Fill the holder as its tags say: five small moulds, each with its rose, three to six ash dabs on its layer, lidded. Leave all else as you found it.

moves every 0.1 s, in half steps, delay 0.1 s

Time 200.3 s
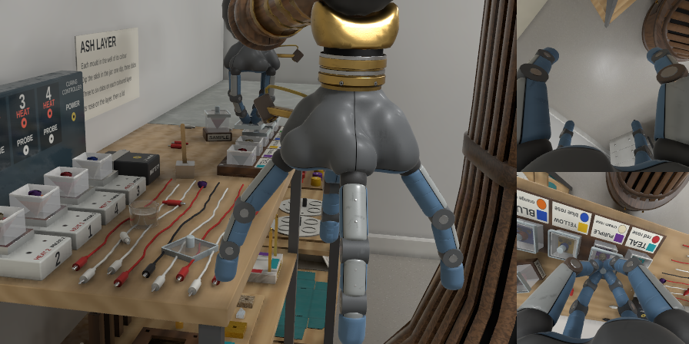C517 R499576624500600499437499422009t500486679i514500679m500515679r486500679e548473711 L521569393500600500503500600195t500610679i610500679m500390679r390500679e502510494

hold
R502498498
hold
hold
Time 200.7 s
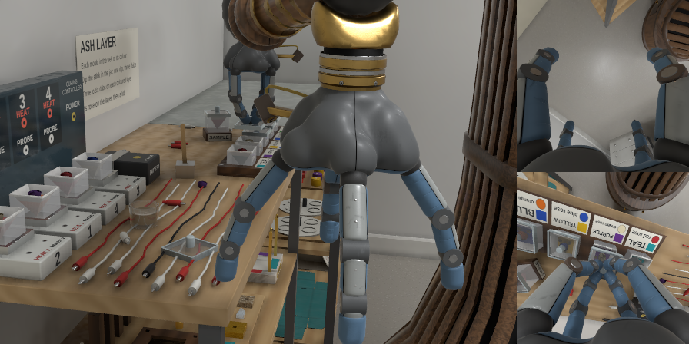C517 R499576624500600499437499422009t500486679i514500679m500515679r486500679e548473711 L522569393500600500503500600195t500610679i610500679m500390679r390500679e502510494

R511514507493498511500
R517528512488498519500
R517524508490500517500
R510518503493500511500
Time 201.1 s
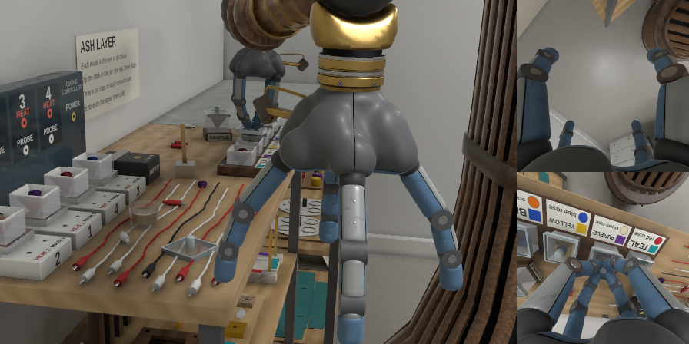C517 R501580626492599494438490422009t500486679i514500679m500515679r486500679e556475714 L521569393500600500503500600195t500610679i610500679m500390679r390500679e502510494

R502514500
R498510498
R495506494
R493502493
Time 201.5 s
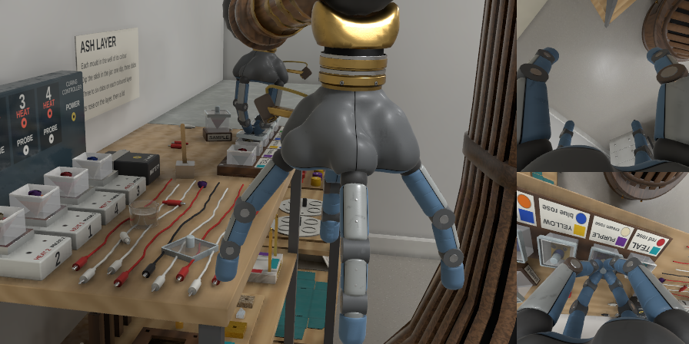C517 R501583625489599492439487422009t500486679i514500679m500515679r486500679e561478715 L521569393500600500503500600195t500610679i610500679m500390679r390500679e502510494

R493502493504500496500
R495504494509500489500
R495506494510500485500
R498506496510500485500t500506497i491500496m500492496r510500495
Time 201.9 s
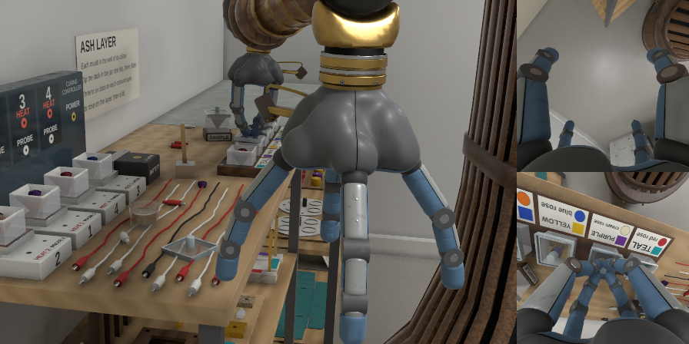C517 R499584624494600496438493422009t500486679i514500679m500515679r486500679e555479712 L522569393500600500503500600195t500610679i610500679m500390679r390500679e502510494

Rt500502499i497500499m500497499r503500499
R502498498t500499500i501500500m500501500r499500500
Rt500499500m500501500r499500500
Rt500498499i502500499m500502499r498500499
